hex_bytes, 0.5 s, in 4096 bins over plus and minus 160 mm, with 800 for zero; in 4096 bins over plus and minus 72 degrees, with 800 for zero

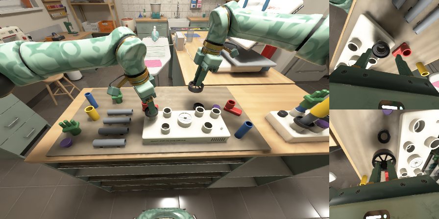R 143 260 419, -17 99 -2, 18 1 -98, 18. L -62 299 312, 14 99 9, -50 -1 87, 68. Base. Camera 429, 0 72 69, 100 0 0

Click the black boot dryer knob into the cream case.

4AFCE08DE7AE7FF619EA1978D877647C28C7AEE8BE800800800
